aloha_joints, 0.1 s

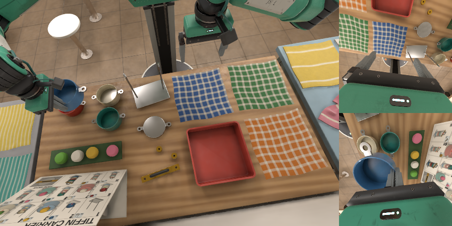R joints 61 66 -56 107 -99 100 -59, 538 -409 277, -1 0 -100, 100 9 -1, 2. L joints 77 28 -61 114 88 -115 82, 492 94 378, 0 0 -100, 0 -100 0, 110. Torso joints 744. Base. Camera 816 -29 763, -36 -1 -93, 14 99 -6
[1.340, 0.495, -1.063, 1.992, 1.536, -2.013, 1.436, 1.00, 1.061, 1.155, -0.975, 1.869, -1.729, 1.748, -1.024, 0.02, 0.744, 0.000, 0.000, 0.000]

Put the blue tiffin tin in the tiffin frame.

[1.340, 0.495, -1.063, 1.992, 1.536, -2.013, 1.437, 1.00, 1.080, 1.110, -0.970, 1.954, -1.709, 1.787, -0.928, 0.00, 0.744, 0.000, 0.000, 0.000]
